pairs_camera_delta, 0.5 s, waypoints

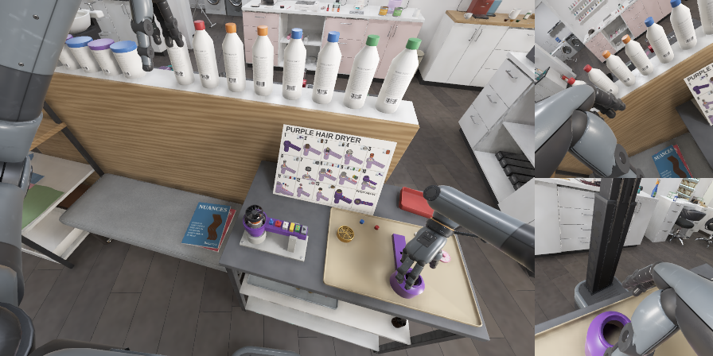R 444 280 654, 13 86 49, -91 30 -29, 96, tips 16 -13 122, 29 106 123, 6 107 125, -13 41 66. L -198 -239 417, 0 66 75, -10 74 -66, 96, tips 17 13 122, 29 -106 123, 6 -107 125, -18 -107 121. Base. Camera 1625, 0 -66 -75

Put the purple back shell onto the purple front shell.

R: position x=+0 y=+0 z=+0 rotation rx=+0.2 ry=+0.2 rz=+0.2 thumb thumb_x=+0 thumb_y=+0 thumb_z=+0 index index_x=+0 index_y=-1 index_z=+0 middle middle_x=+0 middle_y=+0 middle_z=+0 ring ring_x=+0 ring_y=+0 ring_z=+0 | L: position x=+0 y=+0 z=+0 | base forward=+0 left=+0 turn_left=-0.1
